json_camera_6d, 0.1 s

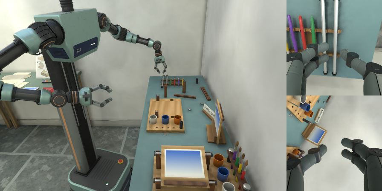R -176 -2 978, 91 -7 41, -10 -99 5, 26, tips 0 -22 146, 12 21 147, -12 21 147. L 162 -214 1705, 19 87 45, -97 8 25, 19, tips 0 19 146, 12 -18 147, -12 -18 147. Base. Camera 767, -6 -88 -48
{"right": {"position": [-0.176, -0.002, 0.978], "rotation": [-0.406, 0.084, 0.910, -0.096, -0.994, 0.049], "gripper": 0.026, "thumb": [0.000, -0.022, 0.146], "index": [0.012, 0.021, 0.147], "middle": [-0.012, 0.021, 0.147]}, "left": {"position": [0.162, -0.214, 1.705], "rotation": [-0.180, 0.481, -0.858, -0.965, 0.083, 0.249], "gripper": 0.019, "thumb": [0.000, 0.019, 0.146], "index": [0.012, -0.018, 0.147], "middle": [-0.012, -0.018, 0.147]}, "base": [0.000, 0.000, 0.000]}

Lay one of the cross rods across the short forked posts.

{"right": {"position": [-0.176, -0.002, 0.978], "rotation": [-0.405, 0.084, 0.910, -0.097, -0.994, 0.049], "gripper": 0.026, "thumb": [0.000, -0.022, 0.146], "index": [0.012, 0.021, 0.147], "middle": [-0.012, 0.021, 0.147]}, "left": {"position": [0.169, -0.187, 1.744], "rotation": [-0.153, 0.485, -0.861, -0.966, 0.110, 0.234], "gripper": 0.020, "thumb": [0.000, 0.019, 0.146], "index": [0.012, -0.018, 0.147], "middle": [-0.012, -0.018, 0.147]}, "base": [0.000, 0.000, 0.000]}
